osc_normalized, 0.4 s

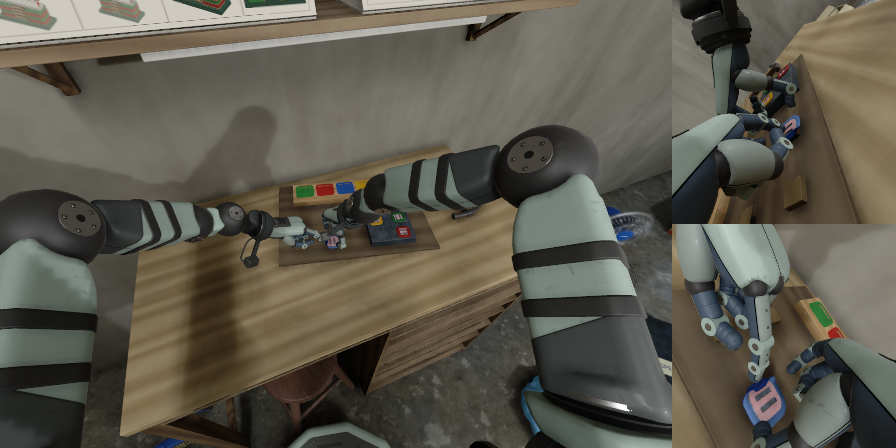R 581 -64 34, -7 8 -99, 95 32 -4, 36, tips 12 6 94, 13 73 95, 5 36 62, -9 34 55. L 564 14 30, 5 -24 -97, -27 93 -25, 0, tips 27 -65 79, 24 -92 102, 5 -34 54, -8 -32 49. Base. Head -8 48. Camera 134 -11 589, 66 -9 -75, -14 -99 0

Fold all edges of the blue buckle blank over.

[0.000, 0.001, -0.003, -0.002, -0.006, -0.499, 0.11, 0.000, 0.000, 0.000, 0.000, 0.000, 0.000, 0.000, 0.000, 0.000, 0.000, 0.000, 0.000, 0.140, -0.014, -0.023, -0.010, 0.006, -0.445, 1.00, 0.000, 0.000, 0.000, 0.000, 0.000, 0.000, 0.000, 0.000, 0.000, 0.000, 0.000, 0.000, 0.000, 0.000, 0.000, 0.000, 0.000]
